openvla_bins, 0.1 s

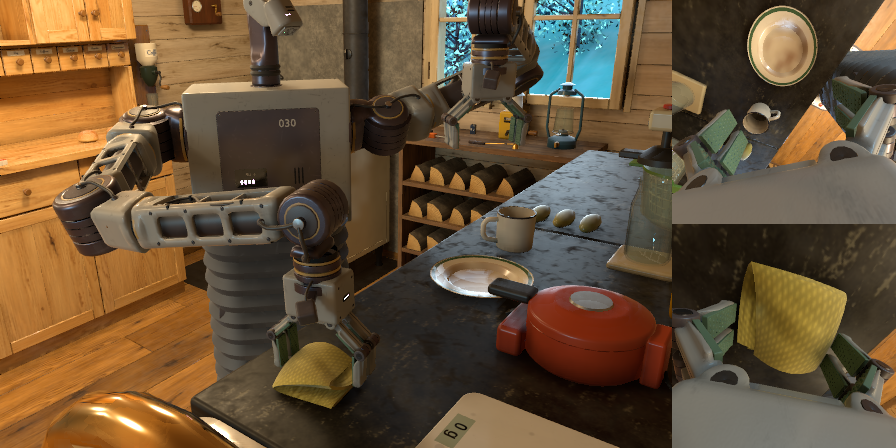R -16 203 818, 5 94 33, -88 -11 45, 111. L 275 -148 1072, 2 94 34, -99 6 -10, 112. Camera 1383, -3 -94 -34

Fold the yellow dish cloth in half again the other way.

128 130 129 127 128 127 254 128 128 128 128 128 128 255
